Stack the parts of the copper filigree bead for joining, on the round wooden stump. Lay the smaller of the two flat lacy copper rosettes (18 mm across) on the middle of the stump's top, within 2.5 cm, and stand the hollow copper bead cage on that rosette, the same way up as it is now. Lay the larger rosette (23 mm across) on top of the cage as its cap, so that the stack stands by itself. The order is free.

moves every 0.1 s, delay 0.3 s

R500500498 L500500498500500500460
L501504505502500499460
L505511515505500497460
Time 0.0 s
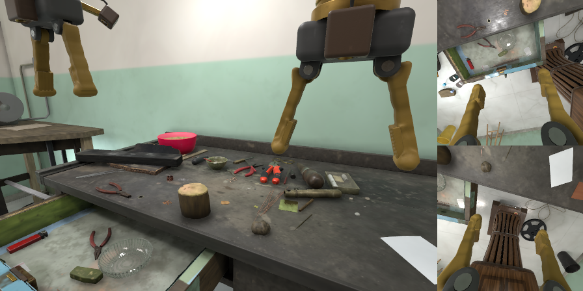C514 R531518311500600500587500451100e581455253 L441502341500600500587499451100e465411276

L510520529508500496460
L514527541509500495467
L517532549510500495500
L518535553510500494500e496532551
L519537554511499494500
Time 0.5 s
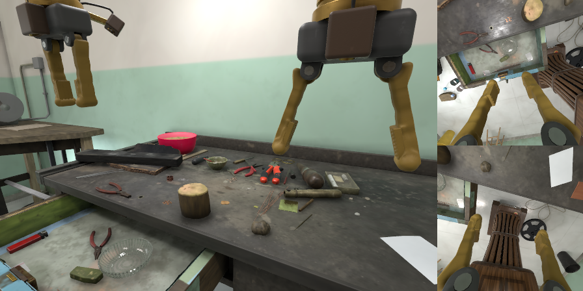C514 R531518311500600500587500451100e582455253 L443506347503600505587500451039e463411278

R499499498 L519537554511499494500
L519538554511499494500
L519538554511500494500
L519538554511500494500
L519538553512500494500
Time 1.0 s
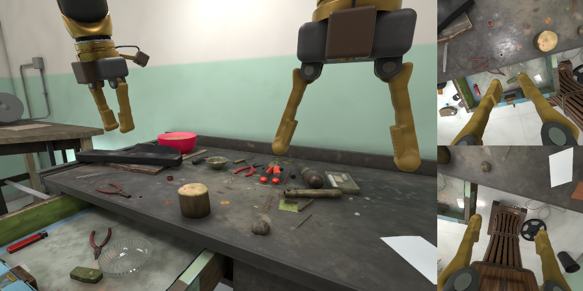C514 R531518311500600500587500451100e582455253 L451521370511598519587499451033e458422297

L519539552512500494500e499558542
L518539552511499494500
L518541551511499494500
L517543549511499494500
L514541541511500494500
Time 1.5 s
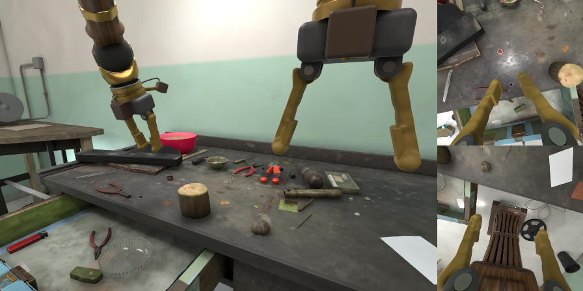C514 R531518310500600500587500451100e582455253 L458535390518594530587500451033e455434309

L511536531511500494500
L506525519510500495500
L502514509
hold
hold
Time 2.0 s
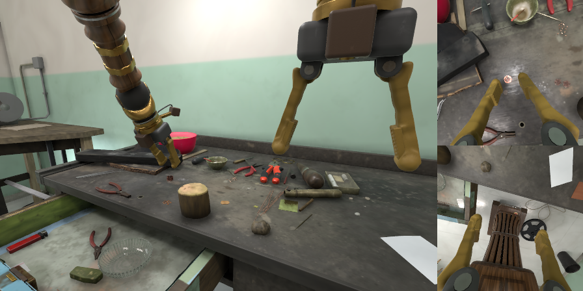C514 R531518310500600500587500451100e582455253 L465553408525587543587499451033e450457321

L498499498
hold
hold
hold
hold
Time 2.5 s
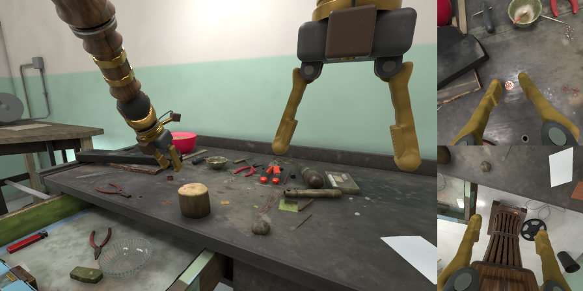C514 R531518311500600500587500451100e582455253 L466554410526585546587500451033e448459322

L497497497
hold
hold
hold
L498499497
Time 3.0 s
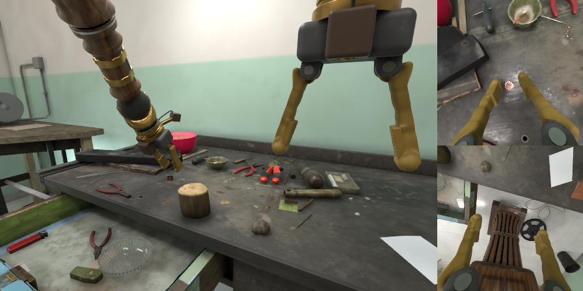C514 R531518311500600500587500451100e582455253 L466554409526585546587500451033e448458322

hold
hold
hold
L495509500
L493519502
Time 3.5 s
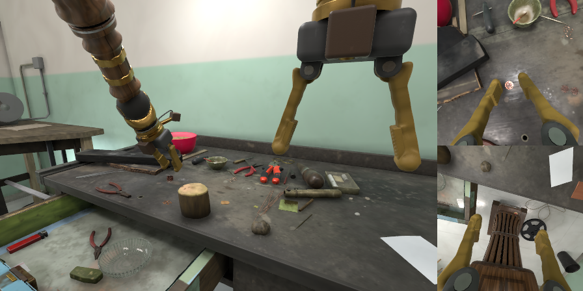C514 R531518310500600500587500451100e581455253 L466554409526585546587500451033e448458322

L492522502500499500500
L494518501
L496510498
L497506497
hold
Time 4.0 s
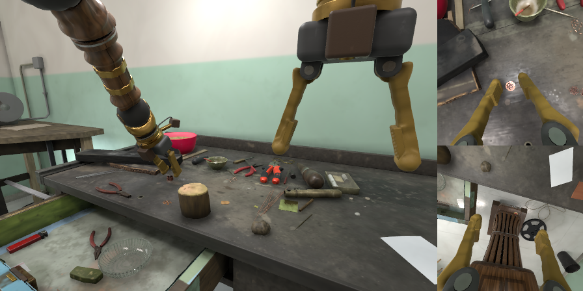C514 R531518311500600500587500451100e582455253 L465560411526585546587500451033e448464323

hold
hold
hold
L497498497501500500482
hold
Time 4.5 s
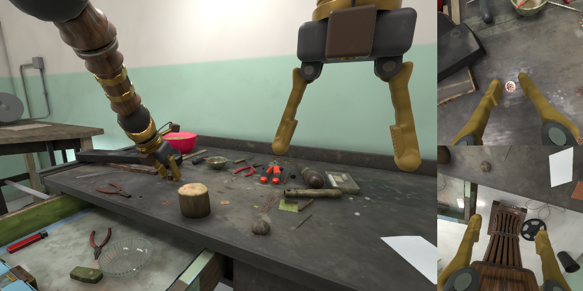C514 R531518310500600500587500451100e582455253 L465562411526585546588500452033e447466324

hold
hold
hold
hold
hold
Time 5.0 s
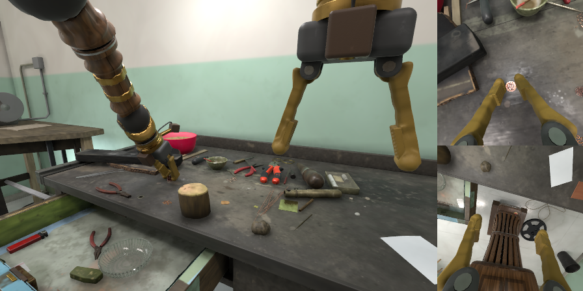C514 R531518311500600500587500451100e581455253 L464562411526585546587500451019e447466324

hold
hold
hold
hold
L506492491500507500500
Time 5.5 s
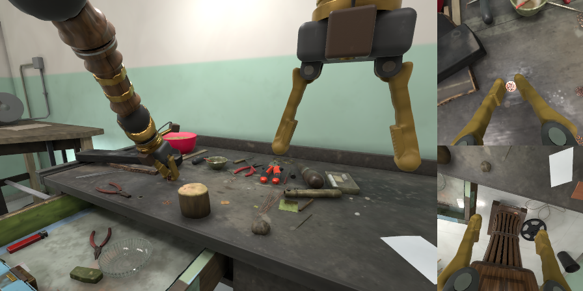C514 R531518311500600500587500451100e582455253 L464562411526585546587500451018e447466324

L515487484500515500500
L529484473500521500500
L540487464500523500500e512493497
L548493457500524500500e517495497
L551498456500524500500
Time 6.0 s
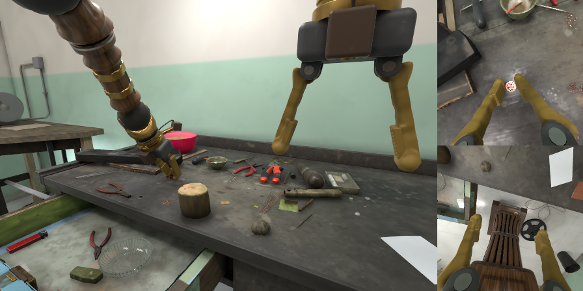C514 R531518310500600500587500451100e582455253 L468560408530585544583500444018e446464323

L544504461500525499500
L533508470500524499500
L518507481500517499500
L508504489
hold
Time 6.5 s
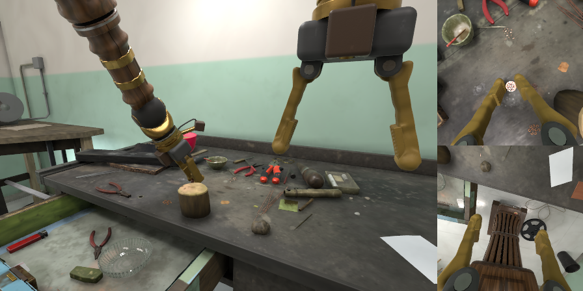C514 R531518310500600500587500451100e581455253 L487559393543585531557500418018e447457321

L499499497500501500500
hold
L498499498
hold
hold
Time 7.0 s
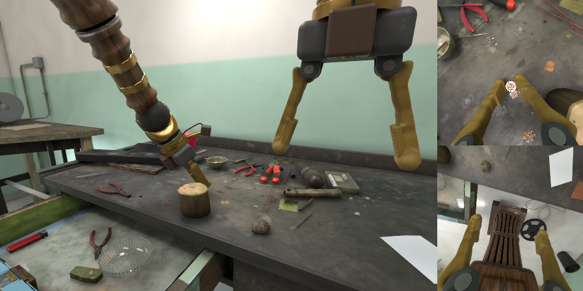C514 R531518311500600500587500451100e581455253 L490560391546585526550500413018e447458322

hold
hold
L500502499
L501505499
L499505498
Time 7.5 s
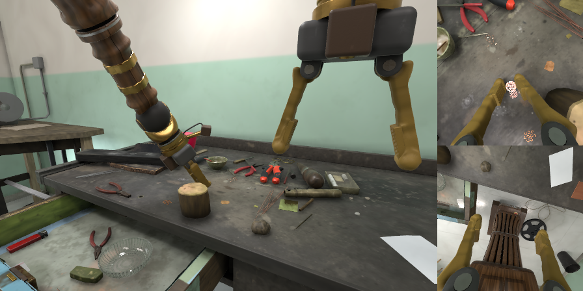C514 R531518311500600500587500451100e582455253 L490560390546585526550500413018e447458322

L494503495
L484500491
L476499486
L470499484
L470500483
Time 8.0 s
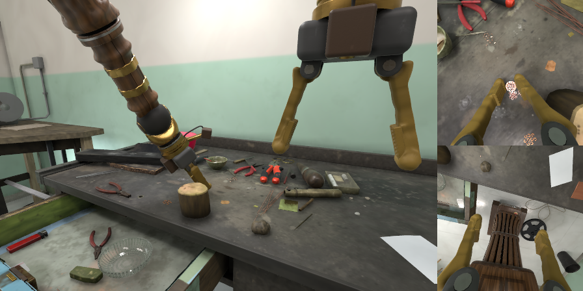C514 R531518310500600500587500451100e581455253 L489562390546585526550500413018e446459322

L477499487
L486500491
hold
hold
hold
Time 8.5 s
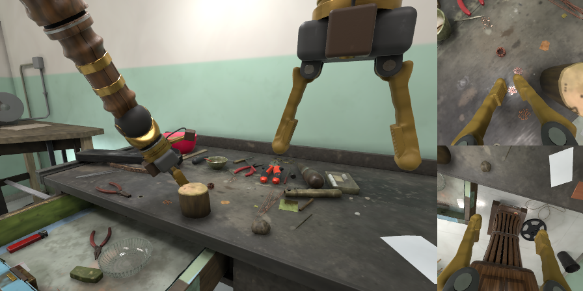C514 R531518311500600500587500451100e582455253 L480561385546584527550500413015e436456321

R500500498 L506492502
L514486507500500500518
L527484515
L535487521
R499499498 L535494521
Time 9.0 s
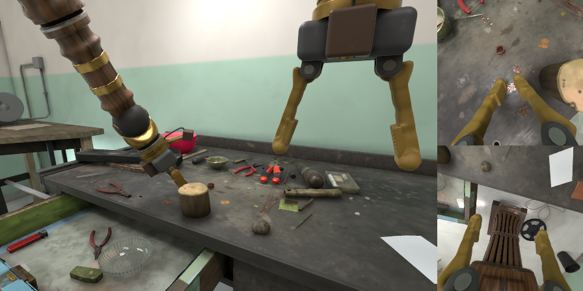C514 R531518310500600500587500451100e582455253 L481560386546585527550500413016e438455321

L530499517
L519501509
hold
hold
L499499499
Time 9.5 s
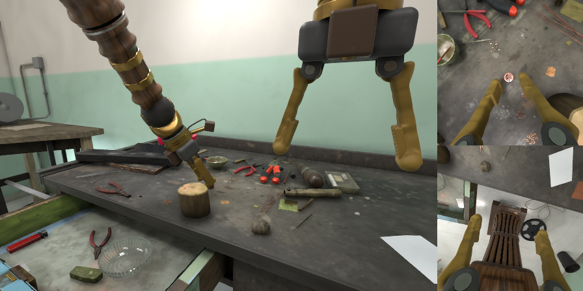C514 R531518310500600500587500451100e582455253 L494558393546585526550500413033e451459322

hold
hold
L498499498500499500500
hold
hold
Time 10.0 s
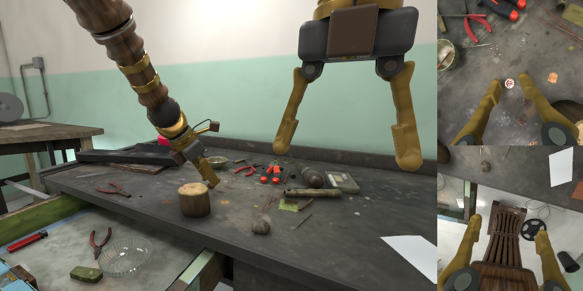C514 R532518310500600500587500451100e582455253 L495558394546585526550500413033e452460322

hold
L500504501
L502509503
L502511502
L501509501
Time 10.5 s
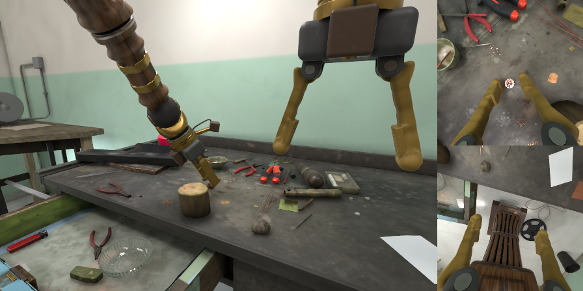C514 R531518310500600500587500451100e582455253 L495558394546585526550500414033e452460322

hold
hold
hold
hold
L497499497500500500482
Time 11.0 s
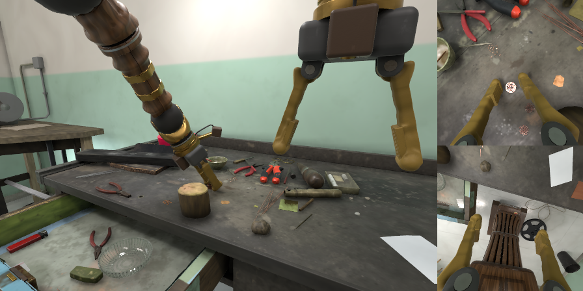C514 R531518310500600500587500451100e582455253 L496562395546585526550499414033e454464323

hold
hold
hold
hold
hold
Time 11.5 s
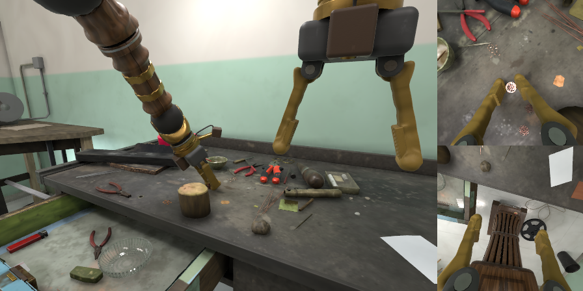C514 R532518310500600500587500451100e582455253 L496562395546585526550499413018e453464323

hold
hold
hold
L493492494
L486485489
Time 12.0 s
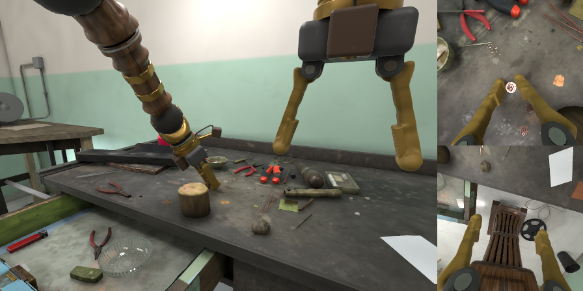C514 R531518310500600500587500451100e582455253 L496562395546585526550499413018e453464323

L475484480
L466489473
L467500472
L473507477500500500500
L483508485
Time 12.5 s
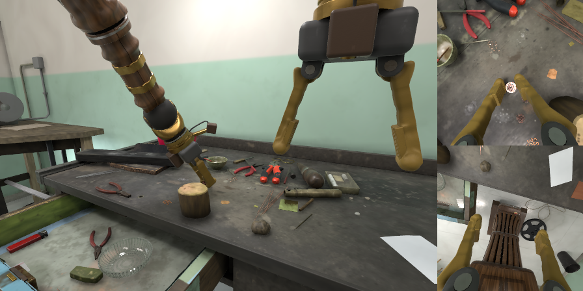C514 R532518310500600500587500451100e582455253 L490558391546585526550500413018e447457321

hold
hold
hold
hold
hold
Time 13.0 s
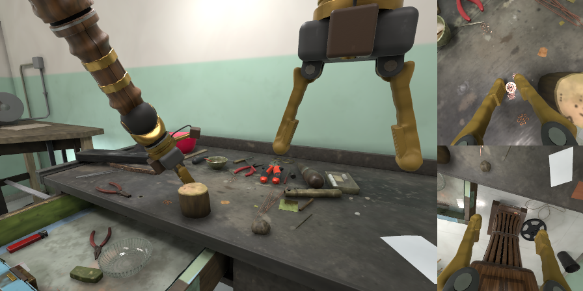C514 R531518310500600500587500451100e582455253 L484560385546585526550500413018e439456321

hold
L498499497
hold
hold
hold
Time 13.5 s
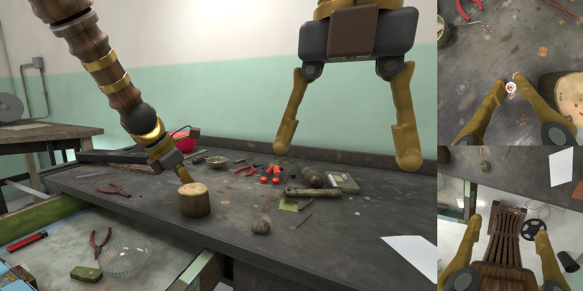C514 R532518310500600500587500451100e582455253 L484561385546585526550500413018e439455321

hold
hold
hold
hold
L499502501
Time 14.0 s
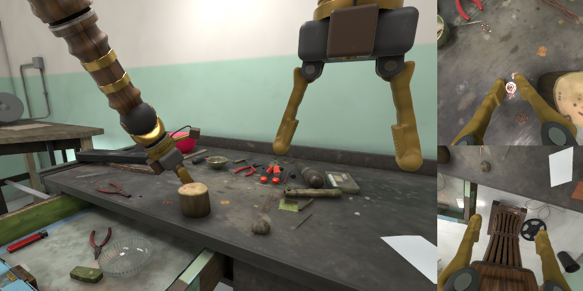C514 R532518310500600500587500451100e582455253 L484561385546585526550500413018e438455321

L500504503e521519506
L498504502e519517505
L493502499
L484500494
L477500490
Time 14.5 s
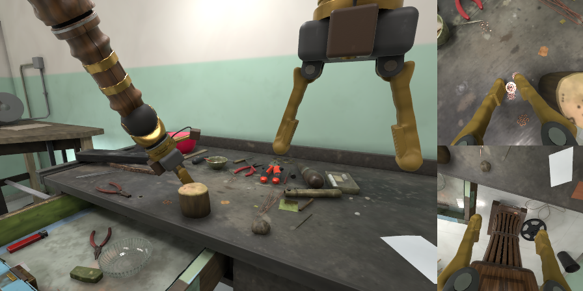C514 R532518310500600500587500451100e582455253 L484562386546585526550499413018e439456321

L480500491
hold
L493499496
hold
L497499498
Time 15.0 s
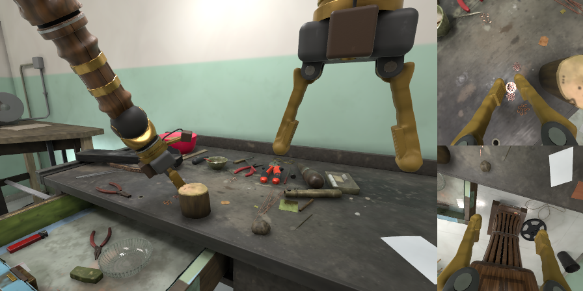C514 R531518310500600500587500451100e582455253 L479562384546585526550500413018e435456321

hold
hold
hold
hold
hold
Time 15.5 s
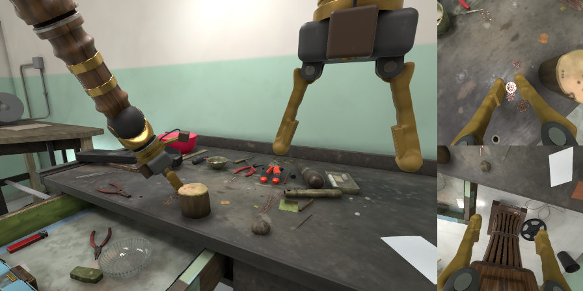C514 R532518310500600500587500451100e582455253 L478562384546585526550500413018e434456321

L492499497
L486499496
L480499495
L479499495
L484499496
hold
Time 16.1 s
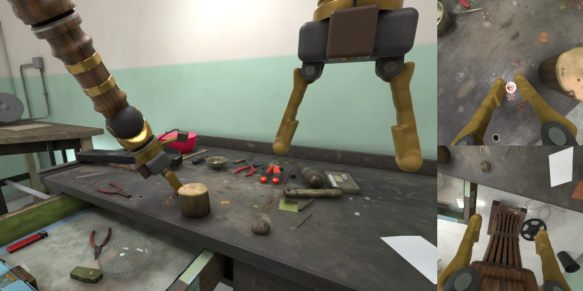C514 R531518310500600500587500451100e582455253 L476562383546585526550500413018e431455321

hold
hold
hold
hold
hold
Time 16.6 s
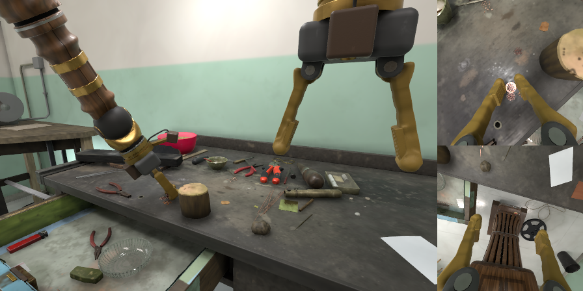C514 R532518310500600500587500451100e582455253 L471562382546585526550500413018e429455320

hold
L498498500
L499498501
L498498502
L497499502
L495499501
L492499497
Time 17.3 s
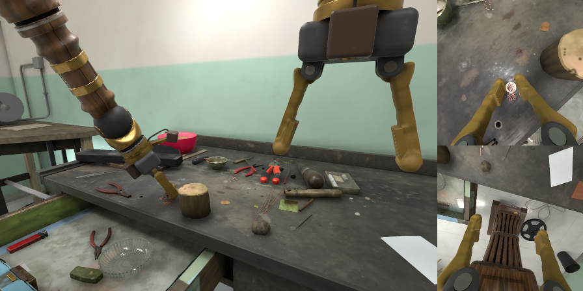C514 R532518310500600500587500451100e582455253 L472562383546585526550500413018e429455320

L484499491
L478499487
L480499488
hold
hold
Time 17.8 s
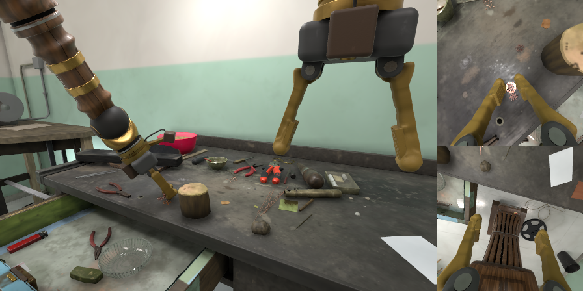C514 R532518310500600500587500451100e582455253 L468562382546585526550500413018e426455319

hold
L498498498
hold
hold
hold
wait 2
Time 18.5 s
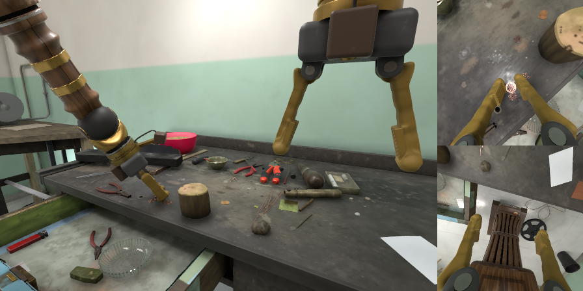C514 R532518310500600500587500451100e582455253 L465562380546585526550500413018e423454319

L498499500500493500500
L497499502500487500500
L496499503501482500500
L495499502501481500500
L494499499501485500500
L492499496500491500500
L488499490
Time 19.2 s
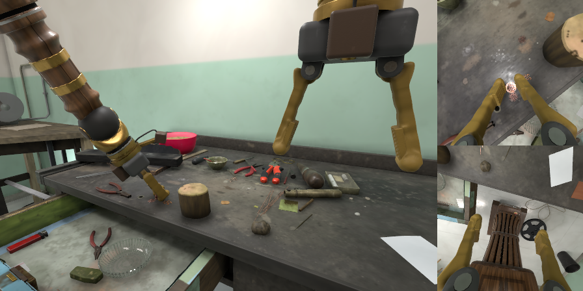C514 R532518310500600500587500451100e582455253 L465562381542585532561500421018e422454318

L484499485
L480499482
L480499481
L484500485
hold
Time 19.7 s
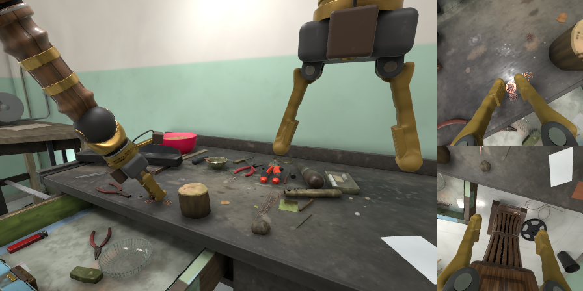C514 R532518310500600500587500451100e582455253 L462562380539585537569500427018e417453317

hold
hold
hold
hold
hold
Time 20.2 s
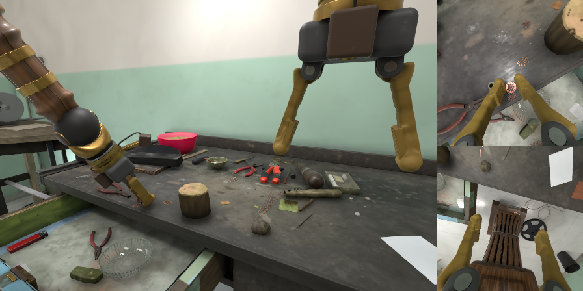C514 R532518310500600500587500451100e582455253 L457562375539585536569500427018e411453314

hold
hold
L496499497
L494498496
L493498495
L493498494
L494499495
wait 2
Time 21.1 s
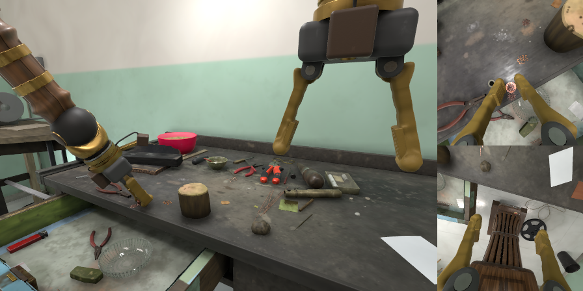C514 R532518310500600500587500451100e582455253 L456562374539585536569500427018e409453313

hold
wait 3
L502487500500506500500
L507476501500511500500e538483507
L520466504500516500500
L534465507500518501500
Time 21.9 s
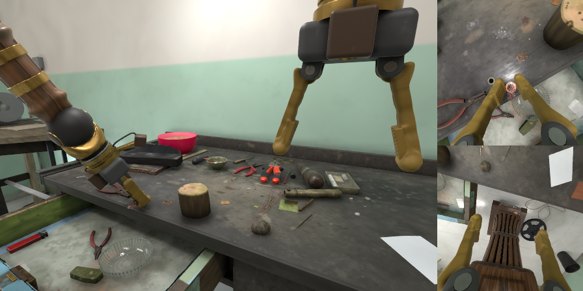C514 R531518310500600500587500451100e582455253 L455562373539585536568500426018e409453313

L547471511500519501500
L555480512500519501500
L560491513500519500500
L560501513500519499500
L558512512500519499500
